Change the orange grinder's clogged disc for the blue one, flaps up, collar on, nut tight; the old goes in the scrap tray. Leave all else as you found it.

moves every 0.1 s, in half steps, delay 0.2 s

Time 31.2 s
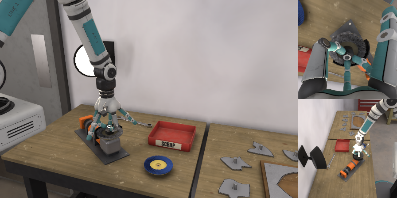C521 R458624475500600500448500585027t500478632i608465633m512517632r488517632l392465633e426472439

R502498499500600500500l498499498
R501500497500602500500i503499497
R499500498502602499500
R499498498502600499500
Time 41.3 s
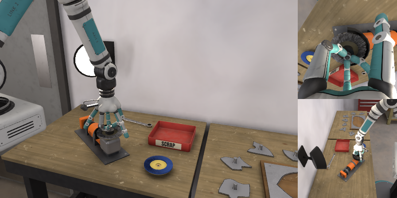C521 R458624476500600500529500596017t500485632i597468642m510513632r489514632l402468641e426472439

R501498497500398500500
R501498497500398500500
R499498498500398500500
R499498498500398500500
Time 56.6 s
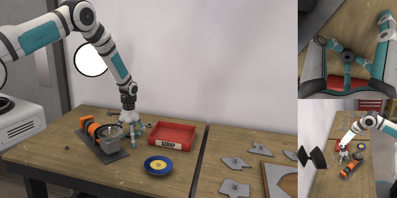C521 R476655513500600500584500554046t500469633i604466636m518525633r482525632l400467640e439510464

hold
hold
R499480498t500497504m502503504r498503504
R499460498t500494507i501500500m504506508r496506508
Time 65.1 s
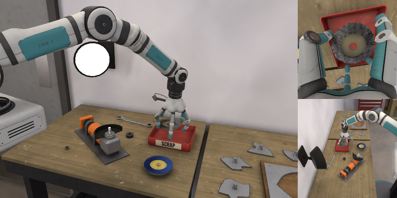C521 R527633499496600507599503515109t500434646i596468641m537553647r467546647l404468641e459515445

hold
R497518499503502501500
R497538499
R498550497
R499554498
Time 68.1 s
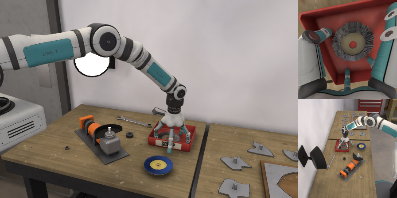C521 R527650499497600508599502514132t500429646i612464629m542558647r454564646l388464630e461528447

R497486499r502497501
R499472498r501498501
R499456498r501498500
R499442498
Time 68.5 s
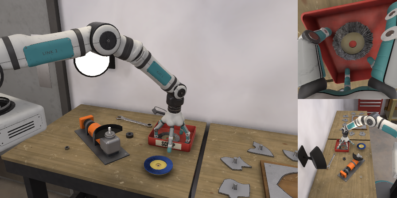C521 R527649499496600508599503514132t500427647i612464629m543559647r456561647l387463629e461527447

R496434498
R491446472500498500500t500499500m501501500
R481474424498494501500r500501500
R473494389498492501500
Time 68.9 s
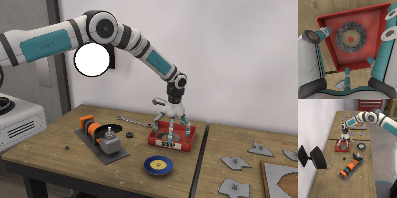C521 R527636498496600508599502514131t500427647i612464629m543559647r457559647l387463629e460518446

R468498375499490498500
R467498373497490499500
R466500374497490499500
R468504378497492499500
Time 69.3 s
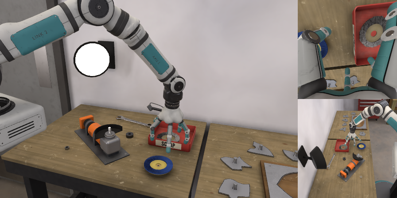C521 R521635474496600507598502521132t500426647i612464629m543560647r457560647l387463629e459503436

R469508384497492499500
R476512408497492499500
R483516442
R490514471
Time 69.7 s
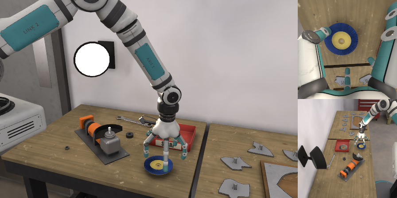C521 R515636448497600506596502527132t500426647i612464629m543560647r457560647l387463629e459493424

hold
hold
R497498499
hold
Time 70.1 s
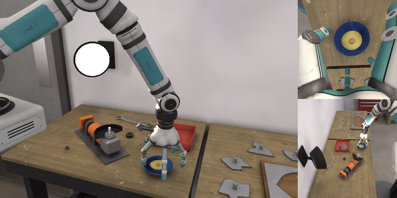C521 R513639442497600505596502528132t500426647i612464629m543560647r457560647l387463629e460493420

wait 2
R499514498499498498500
R497530499
R497532499
R500526500
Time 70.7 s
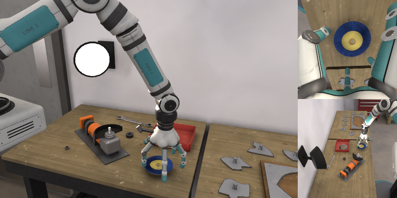C521 R513641442497600505596502529132t500426647i612464629m543560647r457560647l387463629e460494421

R499522498
R497518499
R497510499
hold
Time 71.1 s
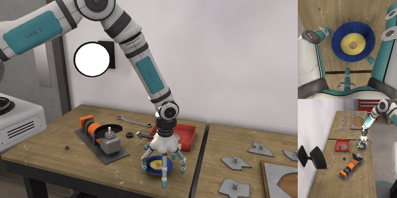C521 R514647442497600505596502529132t500426647i612464629m543560647r457560647l387463629e463499422

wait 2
Rt500504500m499498500r502497500
Rt500507500m496495500r504494500
Rt500510500m495492500r505492500
Rt500509500m494491500r506491500
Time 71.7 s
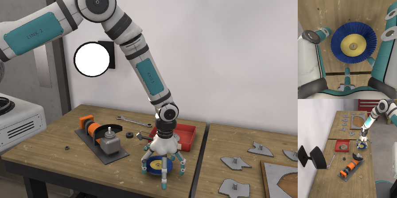C521 R513648442497600505596501529129t500428647i612464629m543559647r458559647l387463629e463500422

Rt500507500m493491500r506491500
Rt500496500m499499500r500499500
Rt500499500i498500502m499497500r500500501l503501503
Ri496501504r499501500l506502505
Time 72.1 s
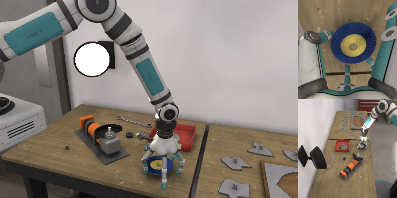C521 R513648442497600505596501529112t500435647i612464629m538554647r465548647l387463629e463500422

Rt500507500i495502505m497494500r503496500l507502506
Rt500507500i494502505l506502505
Rt500507500i494502505m497494500r503496500l506502505
Ri494502505m497493500l505502504
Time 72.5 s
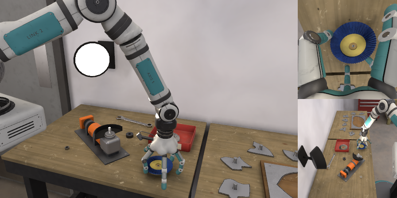C521 R513648442497600505596502529112t500434646i608465633m538553647r465548647l393465635e463500422

Ri494502504m497492500l503501502
R497490499i495502504l500501500
R497476499l501500500
R499462498i497501502l502501501
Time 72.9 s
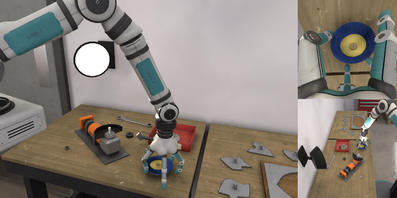C521 R513648442497600505596502529109t500434646i601467639m538553647r467545647l399467639e463500422

R499452498498498501500i500499500l503501502
R497438499i501499499l504501502
R494420502500500500500
R479404509
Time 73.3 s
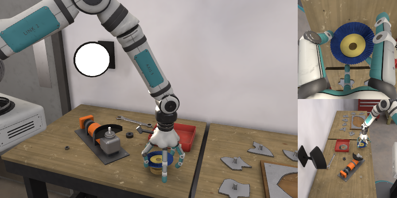C521 R514640442497600504595502530109t500434646i599467640m538553647r467545647l401468640e461495421

R458398520501500502500m498492500l502500501
R436414534i499501501
R414442547504498502500
R399468554
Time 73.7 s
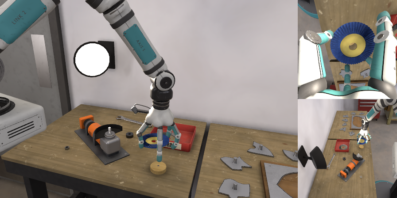C521 R507619445497600504595502530109t500434646i600467640m539553647r467545647l404469641e450480419

R394486557504498502500i500500499
R394496557505498504500
R396500556503498505500i500500499
R404504551503498505500i497501502
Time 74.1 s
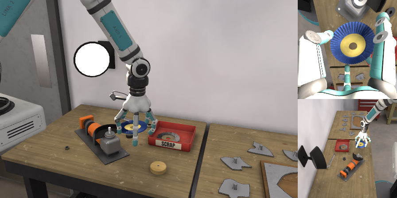C521 R485613458496600507595502531109t500434646i599468640m539553647r467545647l405469642e436470423

R419508541
R442512528504500502500
R466514517
R484512505
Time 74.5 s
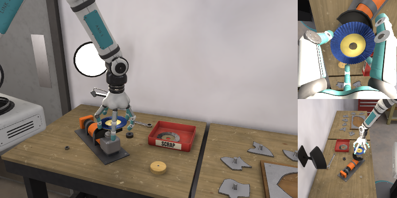C521 R465615468494599508595503532109t500434646i597469641m539553647r467545647l405469642e427467428

hold
R499500498
hold
hold
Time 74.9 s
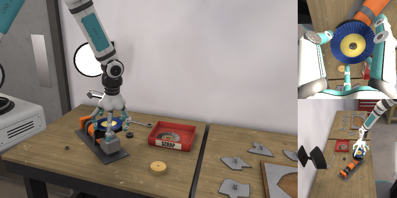C521 R462617470493599509595504532109t500434646i596469642m539553647r467545647l405469642e427468430

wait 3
R501498497
hold
R501500497
hold
hold
R499510498
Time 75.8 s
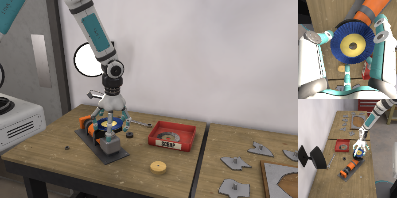C521 R462617470493599509595504532109t500434646i596469642m539553647r467545647l405469642e427468430

R499524498502500499500
R500528500
R499526498
R498522497
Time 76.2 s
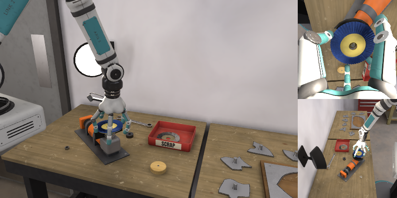C521 R462621470493599510595503532109t500434646i596469642m539553647r467545647l405469642e429469431

R498520497
R501510497
hold
hold
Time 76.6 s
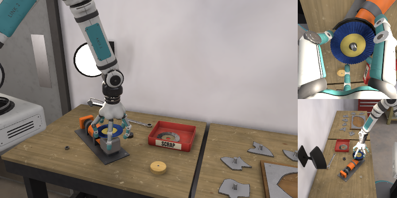C521 R462626470493599510595503532109t500434646i596469642m539553647r467545647l405469642e432473434

R499498498
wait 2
R500500500
R500502500
R500504500
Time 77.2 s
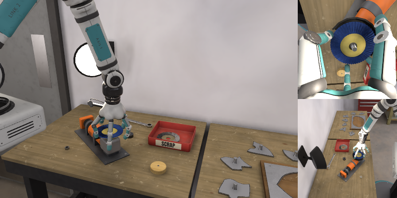C521 R462626470493599510595503532109t500434646i596469642m539553647r467545647l405469642e432473434

hold
R499502498
R499502498
R499502498
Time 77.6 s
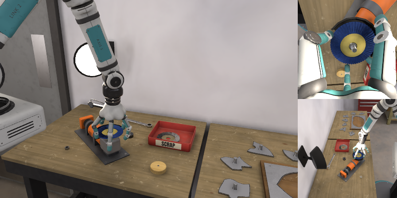C521 R462627470493599510595503532109t500434646i596469642m539553647r467545647l405469642e433474435

hold
R501502497
hold
R499502498
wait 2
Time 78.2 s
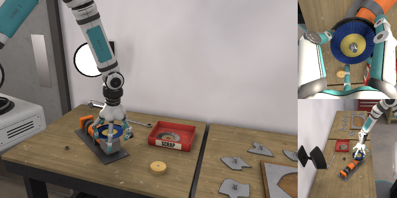C521 R463628470493599510595503532109t500434646i596469642m539553647r467545647l405469642e433474435

R499498498
hold
hold
hold
R499498498
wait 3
Rt500504500m498495500
Rt500501500m499498500
Rt500499500m501500500
Rm501500500r499501500
Rt500499500m501501500
Rt500499500m501501500r499502500
Rt500496500m502503500r498504500
Rt500494500i506498496m504505500r494508500l493498496
Ri511496492m504505500r492511500l489497493
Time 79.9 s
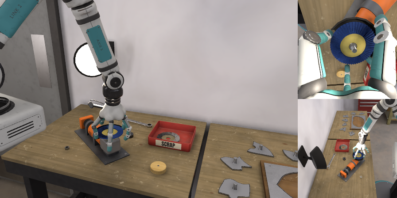C521 R462628470493599510595503532113t500432646i596469642m540555646r466546647l405469642e433474435

Rt500498500i512496491m502503500l488496491
Ri510496492m500501500l490497492
Rt500501500i507498494m499499500l493498494
Ri505498496l495499496
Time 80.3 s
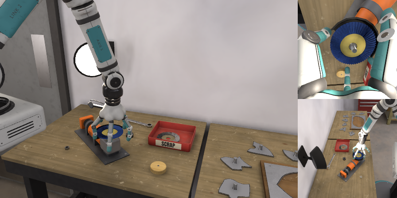C521 R462628470493599510595503532129t500427646i606466635m544559647r459557647l394465635e433474435

hold
hold
R501482497
R501462497t500502500m499499500r500499500
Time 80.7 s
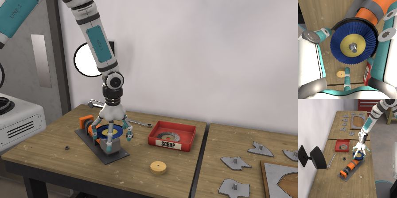C521 R462628470493599510595503532128t500428646i613463629m543559647r458558647l388464630e433474435

R498442497t500505500m497496500r503497500
R499434503499498498500t500508500m495493500r505494500
R506452524497494499500t500510500m494491500r506492500
R515476548496492498500t500508500m493491500r506491500
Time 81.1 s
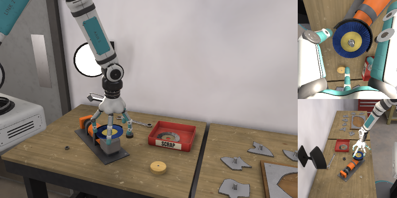C521 R463618470494599510595503532123t500431646i613463629m541556647r459556647l388464629e428469431

R521492561496492498500t500506500m493491500r507491500
R522496562498490497500t500504500m493491500r507491500
R521498561498490497500t500505500m493490500r507491500
R518498557498490497500t500507500m493490499r507490498
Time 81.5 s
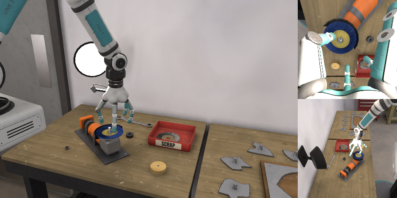C521 R466614481495600507593502538099t500441646i613463629m533546647r467545647l388464629e426469433

R518500557498490497500t500509500m493490495r507490494
R519502559498490497500t500510500m493491491r507490490
R519510559496490498500t500511497m494491489r506491489
R519518555496490498500t500511493m497497494r502496494
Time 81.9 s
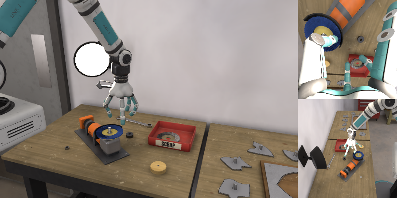C521 R470614495497600504589501545072t500450646i613463629m524533643r476533643l388464629e427474441

R516530550498492497500t500511489m498497494r502497495
R514538543498494497500t500509492m500500499r500500499
R511548536499494498500t500508498i499501501m496494496r504495496l502500502
R509554525t500497502i500500499m500499499r500500499l499500500
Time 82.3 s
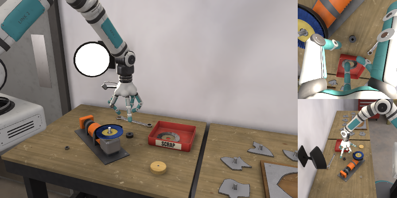C521 R474619507499600501586501551052t500465637i613463629m519527634r481526634l388464629e430482449

R506560513502498499500t500499498i501500499
R503560508502498499500t500502496i501500499m499499499r501499499
R501562502t500502497m500501501r499501501l499499499
R500560500t500501498
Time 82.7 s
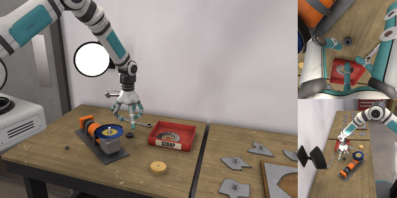C521 R476632513499600500585501553048t500467636i613463629m519525632r482525632l388464630e434493457

R501552497t500499499m501501501r499501501
R501538497m501501500
R499520496
hold
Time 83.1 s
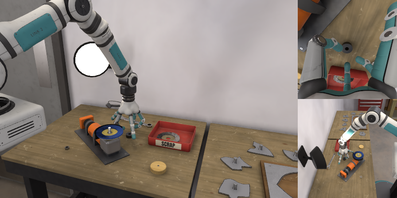C521 R476645513499600500584501554048t500468633i612464629m518525633r481526633l387463629e437502461

hold
hold
hold
R500512500499500498500
R500526500
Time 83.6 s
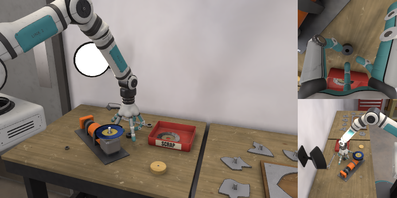C521 R476647513499600500584500554048t500468633i612464629m519526633r481526633l387463629e438504462

R499528498
R499524496
R501520497
R501516497
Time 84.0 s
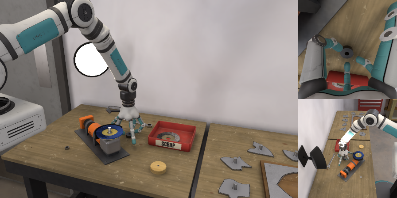C521 R476651513500600500584500554048t500468633i612464629m519526633r481526633l387463629e438508463

R499508498
hold
hold
hold
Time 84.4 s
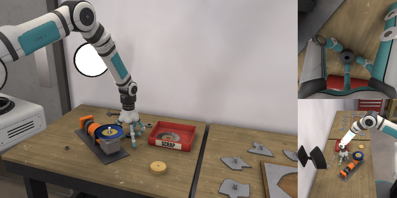C521 R476655513500600500584500554048t500468633i612464629m519526633r481526633l387463629e439511464

Rt500503500m498497500r502497500
Rt500505500m497496500r503496500
Rm497496500r503496500
Rt500502500m497496500r503496500
Rt500502500m497496500r503496500
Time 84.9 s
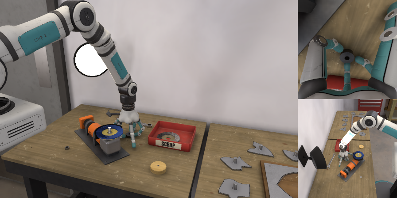C521 R476655513500600500584500554042t500471633i612464629m517523633r483523633l387463629e439511464

Rt500505500m497496500r503496500
Rt500506500m497496500r500501500
Rt500500499m499499499r501499499
Rt500501498i498500502m498498498r502497498l501501501
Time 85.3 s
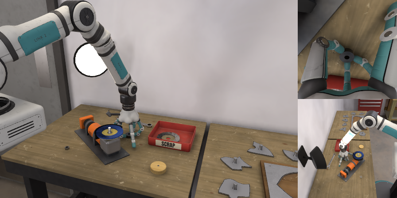C521 R476655513500600500584500554033t500475633i612464629m514519633r486519633l387463629e439511464

Ri494502505m498497497r503496497l504502504
Rm499498498r502497498l505502505
Ri494502505r502498499l505502505
Ri494502505l504501503
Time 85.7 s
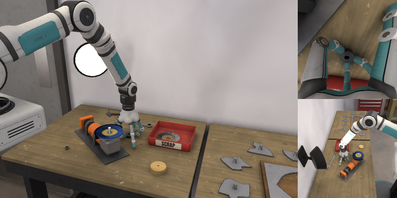C521 R476655513500600500584500554032t500475633i609465632m514519633r486519632l389464631e439511464

Ri494502504l503501502
Ri495502504l501500501
R501488497i496501503
R501472497i495501503m498498499l499499499
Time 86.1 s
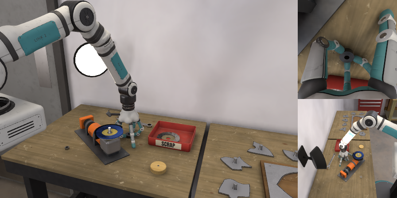C521 R476655513500600500584500554033t500474633i603467637m514519632r486519633l397467638e439511464

R501452497t500503498i497501502
R501430497i498501501
R494408487500490500500i498501501r502498498
R487392473500476500500i497501502l499500499
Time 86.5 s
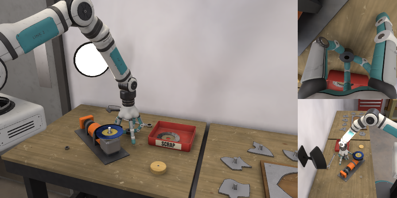C521 R476648513500600500584500554032t500475632i598468640m514519633r486519633l398466638e438506463

R476396449500456500500i497501502l499500499
R465416425500434500500l499500499
R458444410498420501500
R456470407498414501500
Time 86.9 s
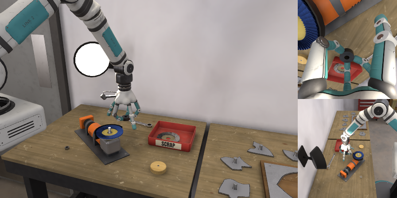C521 R472626505501600501568499573032t500475632i595469642m514519633r486519632l400467640e432488454

R457488409498416501500
R459496415497422499500
R466498429497436499500
R477498450498456501500
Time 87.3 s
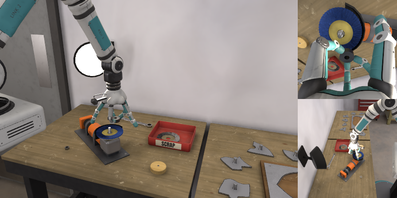C521 R463620485501600500511500599032t500475632i595469643m514519633r486519632l402468641e426474442

R489500472500476500500
R495500489500490500500
R498498497
hold
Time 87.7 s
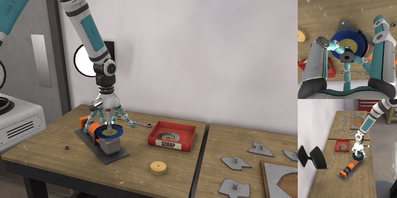C521 R458620476501600500482500598032t500475632i595469643m514519633r486519632l402468641e424470437

hold
hold
R500506500
R501514502501502502500
R501516502
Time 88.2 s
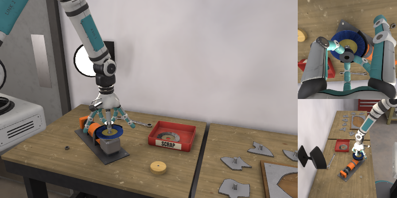C521 R458620476501600500481500598032t500475632i595469643m514519633r486519632l402468641e424470437

R502516499i499500500m497498498l496499497
R499518498
R499520498
R499518498
